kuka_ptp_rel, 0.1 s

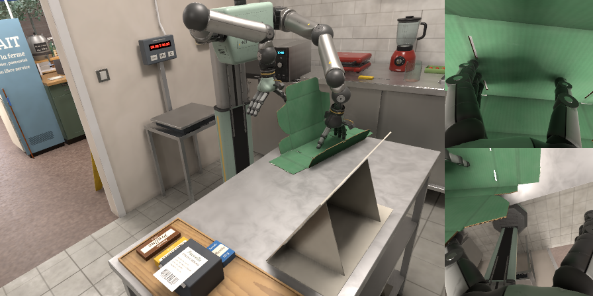R joints 107 38 -116 122 -70 3 -99, 439 -171 1070, 2 1 -100, 2 -100 -1, 126, tips 0 -101 126, 23 102 129, 0 103 129, -23 102 129. L joints 80 -3 -129 43 -63 28 -126, 573 74 880, -20 2 -98, 2 -100 -3, 126, tips 0 75 145, 23 -75 146, 0 -74 147, -23 -74 147. Torso joints 886. Base. Camera 1393 -991 1516, -78 45 -44, 55 83 -11

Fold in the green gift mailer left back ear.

R: PTP_REL {A1 -1.18, A2 0.97, A3 -0.52, A4 3.47, A5 0.18, A6 -2.71, A7 2.20}
R: GRIP(125.8)
L: PTP_REL {A1 -0.09, A2 -0.12, A3 -0.11, A4 -0.24, A5 0.03, A6 0.12, A7 -0.05}
L: GRIP(116.1)
